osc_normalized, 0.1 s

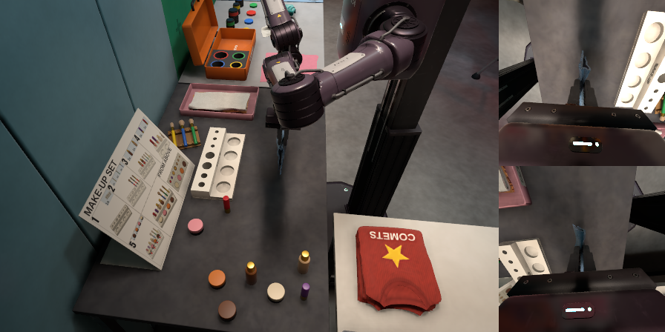R 286 -53 157, 0 0 -100, -98 18 0, 6. L 316 119 156, 0 0 -100, 99 -17 0, 7. Base. Camera 422 955 963, 1 -67 -74, -100 2 -3

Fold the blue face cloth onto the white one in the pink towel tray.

[0.000, 0.000, 0.049, 0.002, 0.000, 0.007, 0.87, 0.000, 0.000, 0.050, 0.000, 0.000, 0.000, 0.86, 0.000, 0.000, 0.000]
